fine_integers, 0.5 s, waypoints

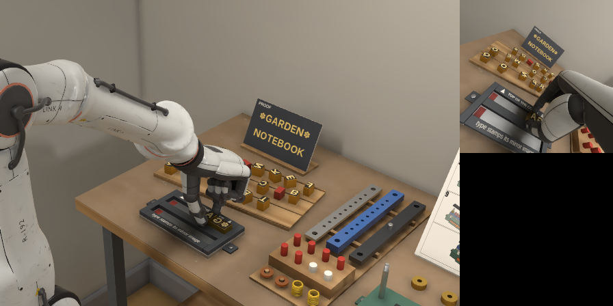R 540 66 41, 4 0 -100, 100 -6 4, 8, tips 21 45 176, 22 85 178, 10 63 89, -14 60 80, -31 60 72. Base. Camera -347 -662 870, 68 52 -52, 62 -78 3
53955,6555,4128,22698,21354,441,830,2145,4471,17642,2203,8518,17837,958,6343,8890,-1410,6045,7957,-3133,5951,7241,0,0,0

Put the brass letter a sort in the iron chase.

54028,6297,4743,22785,21255,448,1453,2102,3851,17634,2100,9130,17793,964,6265,9043,-1401,5962,8070,-3028,5862,7279,-28,39,0
